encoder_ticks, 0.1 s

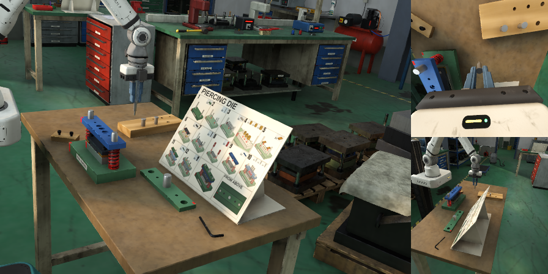R joints 2 29 110 1 41 78, 557 -19 179, 0 1 -100, 99 15 0, 14. Torso joints 608. Base. Camera 40 -1427 652, 47 80 -37, 88 -46 11
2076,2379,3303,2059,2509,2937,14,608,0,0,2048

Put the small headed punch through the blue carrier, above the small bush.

2117,2316,3388,2055,2488,2910,0,608,0,0,2048
